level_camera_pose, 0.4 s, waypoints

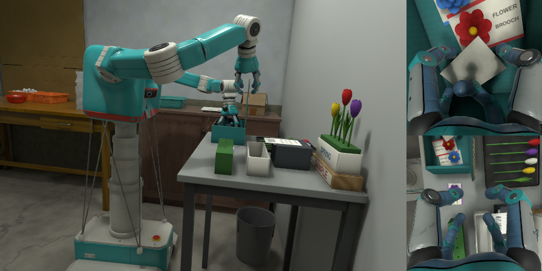R 161 22 956, 18 87 46, 60 28 -75, 44, tips 0 -29 123, 29 0 123, 0 28 123, -29 0 123. L 144 239 1225, 9 98 -19, -90 0 -44, 93, tips 0 47 123, 40 0 123, 0 -59 124, 17 0 79. Base. Camera 1043, 1 21 98, 100 -6 0
R540506489518587546560528425044t500500500i500500500m500500500r500500500 L536560556509598481410500456093t500500500i500500500m500500500r500500500 B500500500

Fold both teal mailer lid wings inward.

R540506489518587546560528425045i500500501 L535541556509598481410500456092
